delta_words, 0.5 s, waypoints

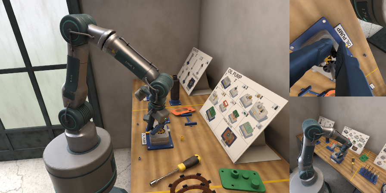R -8 487 696, -21 94 25, -63 -33 71, 13. Base. Camera 569, -3 42 91, 100 7 0

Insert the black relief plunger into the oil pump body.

R down 6 near 1 close 4 B500500500
